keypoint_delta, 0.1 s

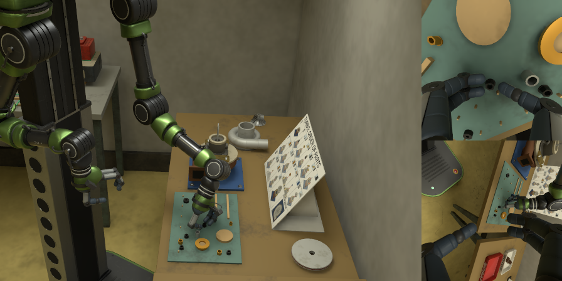R -274 962 1193, 55 77 33, 67 -64 37, 46, tips 0 -32 130, 12 31 131, -12 31 131. L 25 1182 1298, 5 100 5, -72 7 -69, 19, tips 0 19 129, 12 -18 130, -12 -18 131. Base. Camera 1184, 2 53 85, 100 -4 0

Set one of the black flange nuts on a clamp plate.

R500500500497503498503497502t500500500i500500500m500500500 L500501500504499504497500498t500499501i500502500m500502500 B500500500
